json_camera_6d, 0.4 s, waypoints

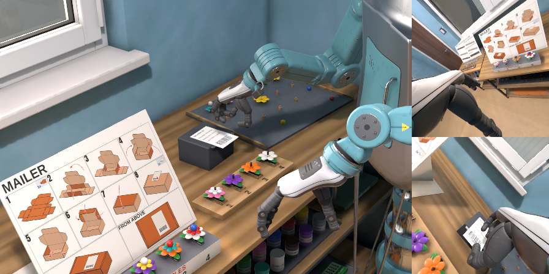R 70 -31 1755, 4 87 48, -89 -19 42, 20, tips 17 22 107, 17 72 108, 6 43 74. L 157 150 1108, 4 87 48, 100 -4 -1, 96, tips 15 12 123, 21 -106 124, 4 -106 125. Base. Camera 971, -4 -87 -49
{"right": {"position": [0.070, -0.031, 1.755], "rotation": [-0.462, 0.445, -0.767, -0.886, -0.193, 0.422], "gripper": 0.020, "thumb": [0.017, 0.022, 0.107], "index": [0.017, 0.072, 0.108], "middle": [0.006, 0.043, 0.074]}, "left": {"position": [0.157, 0.150, 1.108], "rotation": [-0.010, -0.484, 0.875, 0.999, -0.038, -0.009], "gripper": 0.096, "thumb": [0.015, 0.012, 0.123], "index": [0.021, -0.106, 0.124], "middle": [0.004, -0.106, 0.125]}, "base": [0.000, 0.000, 0.000]}

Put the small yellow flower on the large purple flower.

{"right": {"position": [0.115, -0.082, 1.885], "rotation": [-0.737, 0.354, -0.576, -0.675, -0.340, 0.655], "gripper": 0.021, "thumb": [0.017, 0.022, 0.107], "index": [0.017, 0.072, 0.108], "middle": [0.006, 0.043, 0.074]}, "left": {"position": [0.157, 0.150, 1.108], "rotation": [-0.011, -0.483, 0.875, 0.999, -0.039, -0.009], "gripper": 0.096, "thumb": [0.015, 0.012, 0.123], "index": [0.021, -0.106, 0.124], "middle": [0.004, -0.106, 0.125]}, "base": [0.000, 0.000, 0.000]}
